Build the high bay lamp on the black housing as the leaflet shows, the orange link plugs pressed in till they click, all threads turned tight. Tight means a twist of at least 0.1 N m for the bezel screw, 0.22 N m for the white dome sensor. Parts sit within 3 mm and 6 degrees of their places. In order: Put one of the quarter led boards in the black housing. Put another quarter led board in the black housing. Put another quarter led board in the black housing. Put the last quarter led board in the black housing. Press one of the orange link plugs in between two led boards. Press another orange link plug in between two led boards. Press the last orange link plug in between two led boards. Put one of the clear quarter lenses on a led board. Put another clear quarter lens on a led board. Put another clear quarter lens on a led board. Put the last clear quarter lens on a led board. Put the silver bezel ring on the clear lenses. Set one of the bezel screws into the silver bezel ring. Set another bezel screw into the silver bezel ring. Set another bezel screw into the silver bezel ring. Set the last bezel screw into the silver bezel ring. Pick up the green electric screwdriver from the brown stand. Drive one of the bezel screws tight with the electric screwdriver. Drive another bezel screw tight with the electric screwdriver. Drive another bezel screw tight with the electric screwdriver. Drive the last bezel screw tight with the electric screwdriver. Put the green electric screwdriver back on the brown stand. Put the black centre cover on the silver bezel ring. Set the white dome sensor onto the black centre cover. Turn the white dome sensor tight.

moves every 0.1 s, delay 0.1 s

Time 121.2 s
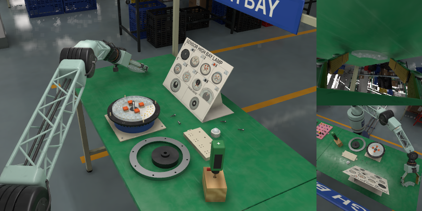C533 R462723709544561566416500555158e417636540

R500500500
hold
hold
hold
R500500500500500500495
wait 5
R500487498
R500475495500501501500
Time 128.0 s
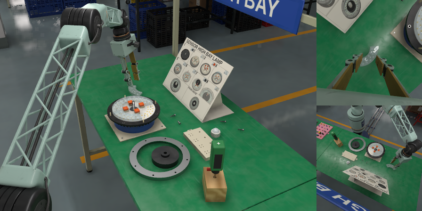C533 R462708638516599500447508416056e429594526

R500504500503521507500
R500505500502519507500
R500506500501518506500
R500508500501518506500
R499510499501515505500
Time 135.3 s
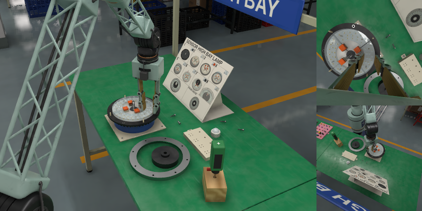C533 R486702560500600501594500467042e449540478

hold
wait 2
R500500500500500500510
R500500500500500500509
hold
hold
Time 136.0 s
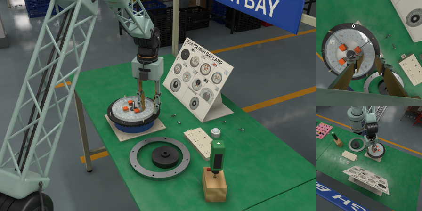C533 R486702560501600501594500467053e449540478

R500499500
R500489500
R500478498
R498472491500502500500
R496475483500504500492
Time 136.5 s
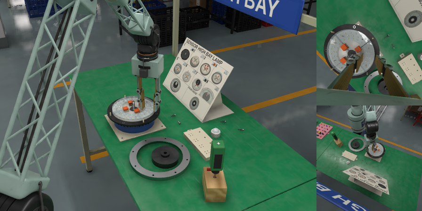C533 R486698560501600501594500467052e448538476

R492488469500506501500
R490502457499508501500
R488512449499510501500
R487515445499510500500
R487518445499510500500
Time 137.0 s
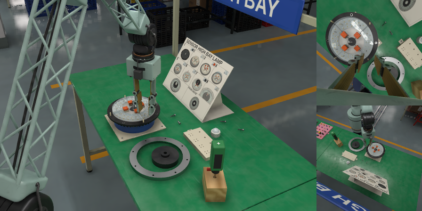C533 R481694542500600501590500456044e444528463

R488523449498510501500
R490532459498508501500
R494540472498505501500
R496536485
R499526494498501500500
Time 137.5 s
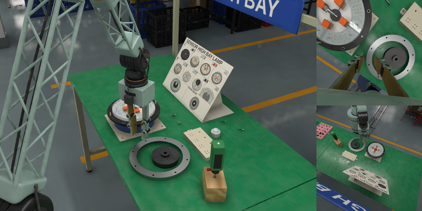C533 R475709518500600502582501442044e446526458

R499512499
R500505500
R500500500
hold
hold
hold
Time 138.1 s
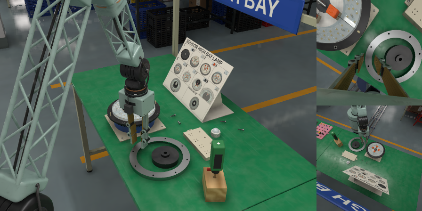C533 R475716516500600500581500441044e448529463

R500505501
R499510502
R499513502
R500511500
R500506500
hold
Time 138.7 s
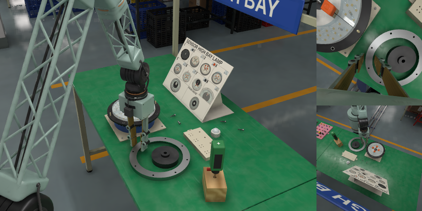C533 R475720517500600500581500441044e449532467

hold
R501500500500500500460
R500500500500500500460
R500500500500500500460
R500500500500500500461
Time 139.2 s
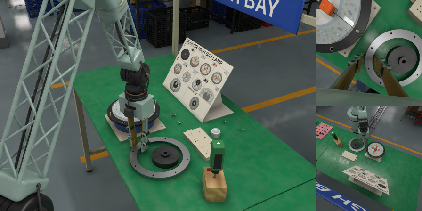C533 R475721517500600500581500441038e449532467

hold
hold
hold
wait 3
R500496500
R500490500
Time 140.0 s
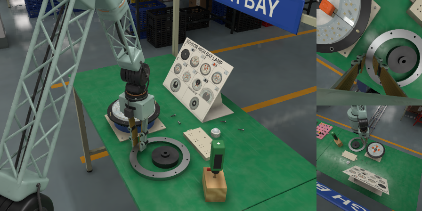C533 R475721517500600500581500441029e450532467

R500481499
R500472500
R499462501499498499500
R497456504499495499500
R493457508499489499500
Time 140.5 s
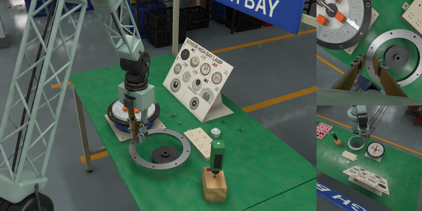C533 R474707517499600501582501443029e446526459

R489464513499482499500
R485471517499476499500
R482476520499472499500
R479481524499468499500
R477483526500465500500
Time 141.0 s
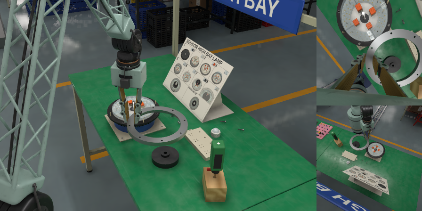C533 R467690526500600500598500482029e437519451

R476485527500464500500
R477485525500465499500
R478486525501467499500
R480488523501469499500
R484494519501474500500
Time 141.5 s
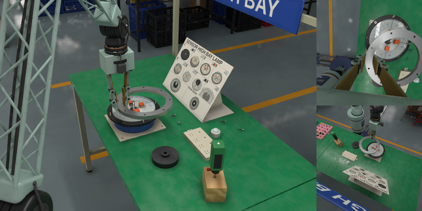C533 R455682539500600499588501548029e429520455

R486501515501480500500
R491508511501486499500
R493515508502490499500
R496522505502494499500
R499525501
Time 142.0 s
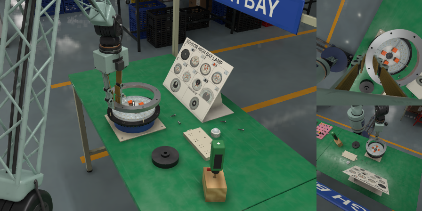C533 R449687546499600499568502573029e427523461

R500522500
R500515500
R500506500
hold
hold
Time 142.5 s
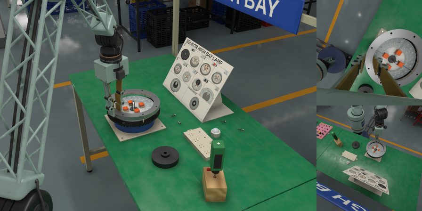C533 R448696546499600499568501574029e428527467

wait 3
R501498500500500499500
R501497501499500500500
R501498502498500500500
R501499501499500500500
R501502500
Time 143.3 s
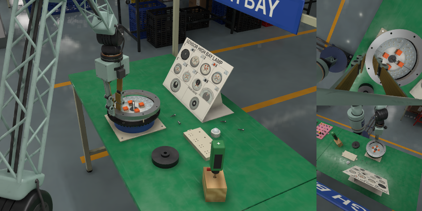C533 R449695547498600496568504573029e429528468

R501503500
R500504500
R500504500
R500504500
R500504500
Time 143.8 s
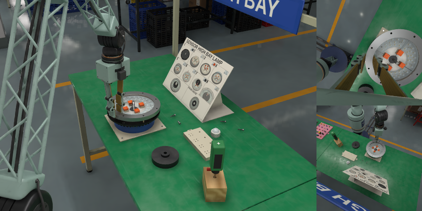C533 R449698547498600496568504573029e430529470

R500503500
R500502500
hold
hold
hold
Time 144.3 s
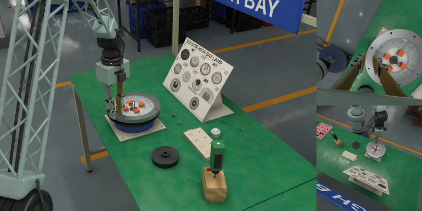C533 R449700547498600497568503574029e430530470

hold
R500499500501500499500
hold
hold
hold
R500500500500500500510
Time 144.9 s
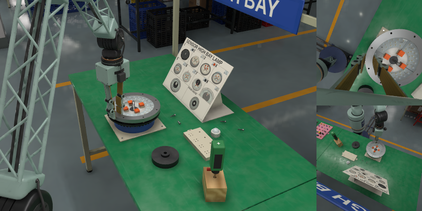C533 R449700547498600497568504573029e429530470

R500500500500500500508
hold
hold
R500496500500500500500
R501484501499500501500
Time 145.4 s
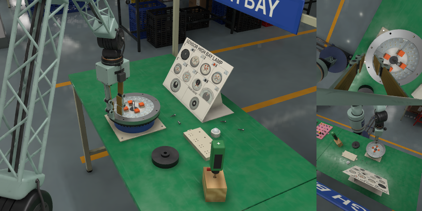C533 R449699547498600497568504573037e430530471

R505474501499501501500
R514472502500503500500
R526480504500506499496
R541494506500508499500
R553507509500511499500
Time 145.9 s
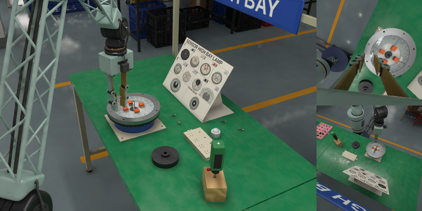C533 R454688547498600496571504570037e431526465

R558513509501512499500
R559514510501512499500
R560513510501512498500
R561514511502513497500
R560514509502513497500
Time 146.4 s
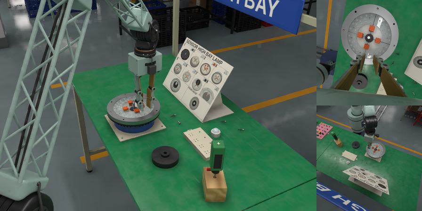C533 R484693552497600497584504554033e448535471

R560515509502512497500
R559518510502512497500
R553524508502511497500
R541535506501508497500
R526540505501505497500
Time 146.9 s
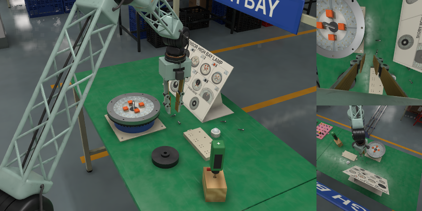C533 R515702557498600499594502534033e467547477

R513534503501503497500
R504522501
R500511500
hold
R499500500
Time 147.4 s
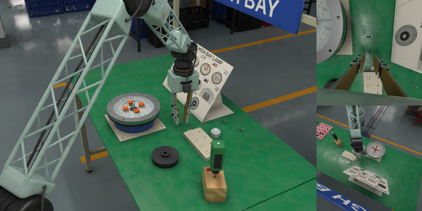C533 R523717558500600500596500529033e473556483

hold
hold
hold
R500505500500500500484
R500511500
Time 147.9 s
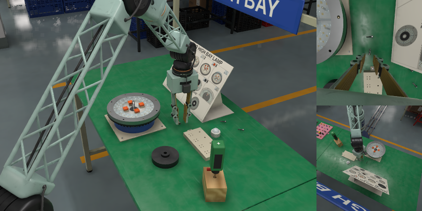C533 R523717558501600500596499529033e473556483

R500513500
R500511499
hold
R500502500
hold
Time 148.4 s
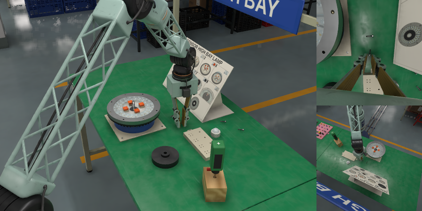C533 R523722558501600500596499529017e474559485

R500500500500500500482
hold
hold
hold
hold
hold
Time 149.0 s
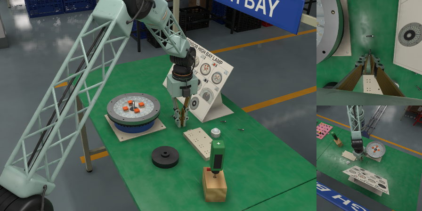C533 R523722558501600500596499529010e474558485

hold
hold
R499487500500501501500
R498474500500505503500
R494465499500516507500
R491467498500527513500
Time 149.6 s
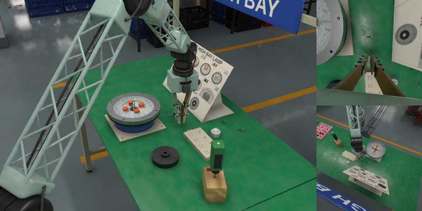C533 R522715558498600501597501523009e473556483

R487471497499535519500
R486476497498539523500
R485481498497541526500
R485483497496540528500
R485485497494539530500
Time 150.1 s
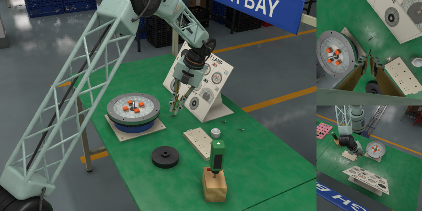C533 R515701557468594509584533457009e480553475

R485485497492538532500
R485484498491536535500
R485484497490534537500
R485484497489531539500
R485484497488529540500
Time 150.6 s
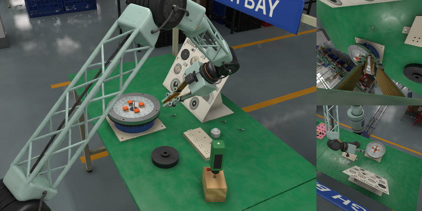C533 R506693555432568529512550414009e496560468

R486487497486527542500
R486491498486525543500
R488498498488520540500
R491506498490515534500
R495514499494509522500
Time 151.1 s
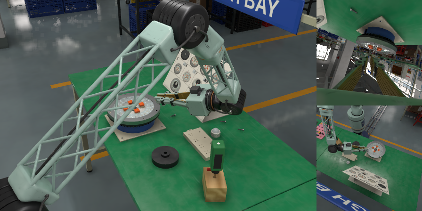C533 R499688554418523553448512415009e511572465

R497518499497504512500
R499512499
R500505500499500501500
hold
hold
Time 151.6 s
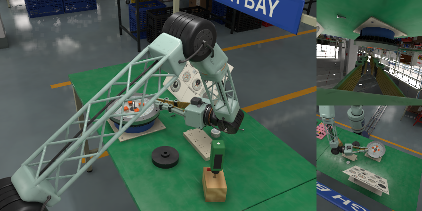C533 R498693554419512557443499418009e518583468

hold
R500501500
R500503500
R500504500
R500505500
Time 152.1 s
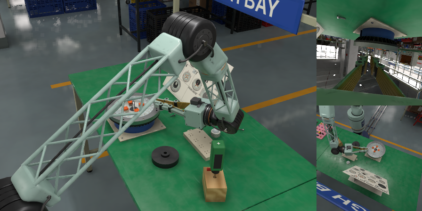C533 R498694554419512557443499418009e517583468

R500505500499500500500
R500505500
R500505500
R500505500
R500505500
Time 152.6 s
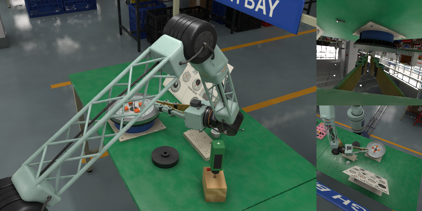C533 R498697554419513557443498418009e518585468

R500505500
R501505500
R501505500
R500505500
hold
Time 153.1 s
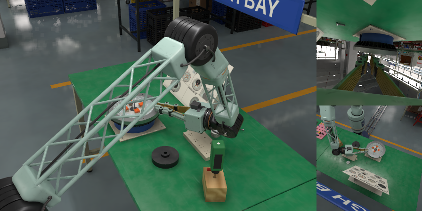C533 R498700554419513557443499418009e519587469

hold
R500500500
hold
R500500500500500500510
R500500500500500500508
hold
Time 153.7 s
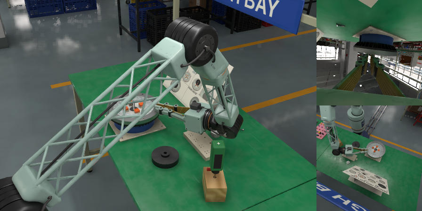C533 R498700554419513557443499418010e519587469

hold
R500498500
R500489500501500499500
R501478500502499497500
R502476502508495489500
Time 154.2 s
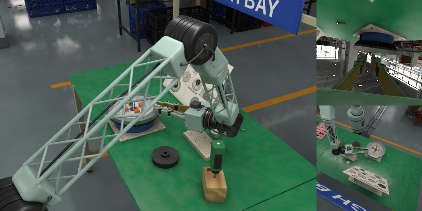C533 R498697554419513557443500418017e519586469

R504481506514490480516
R505490509521485472500
R507495510527481466500
R508502511529478464500
R508504511528476464500
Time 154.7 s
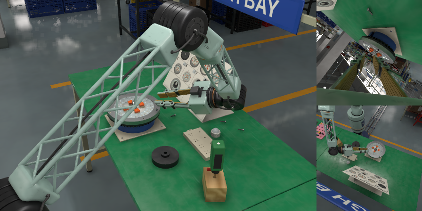C533 R501690558417534544476551417033e511576468

R507507511527474466500
R507508511527472468500
R508509511526470469500
R508509510524469470500
R508508510523466471500
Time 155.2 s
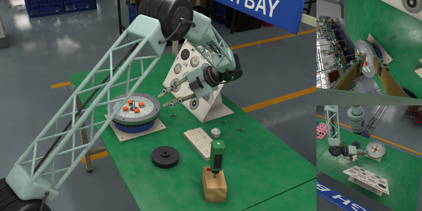C533 R505694564427563527552576461033e501570474

R508508511522465473500
R508508511521463474500
R508509510519462475500
R507509511517461477500
R507509511515459478500
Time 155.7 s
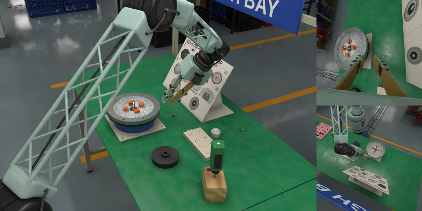C533 R510698569449585514582544537033e490565480

R508509510514457478500
R508508510512458480500
R506507509509466484500
R504506507506474488500
R504505504504477490500
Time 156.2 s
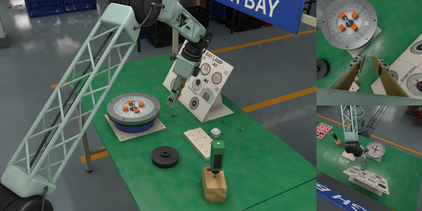C533 R514702575472596505541508591033e480563486

R503506505503478491500
R504507505503478491500
R504507505503478492500
R504507505502477492500
R504509505502477492500
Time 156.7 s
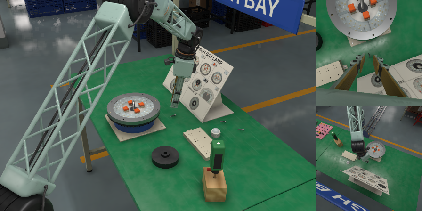C533 R516705577485599502500498600033e475563489

R503510505502479493500
R503511504501481493500
R503513505501482494500
R503513504500483494500
R503516503500487495500
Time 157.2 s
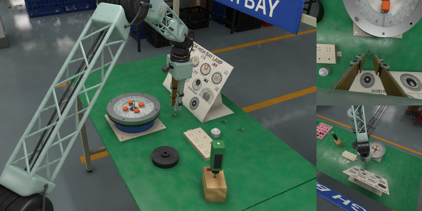C533 R518711580496600500463498593033e471565492

R501518502500492497500
R501514501501496498500
hold
hold
R500500500
